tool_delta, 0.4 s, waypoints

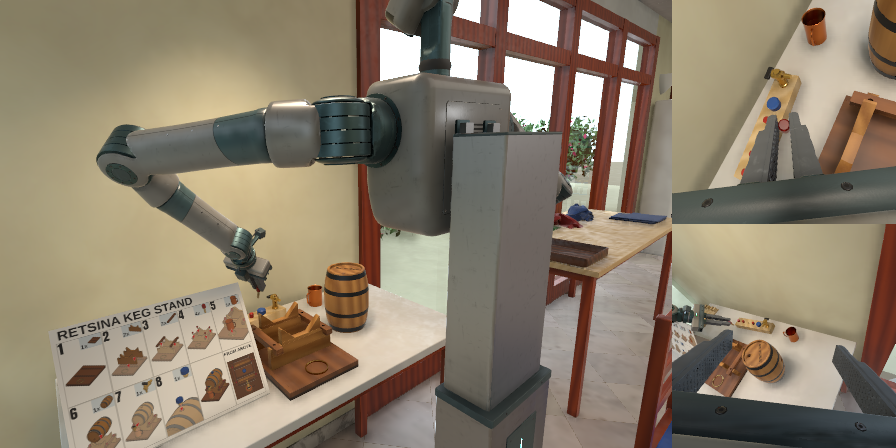R 324 48 1370, -80 59 13, 43 40 81, 128. L -260 446 1141, 4 73 68, 93 22 -29, 14. Base. Camera 636, -1 21 98, 100 3 0

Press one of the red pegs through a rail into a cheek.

R500499500500500500500 L479557402510504502486 B500500500
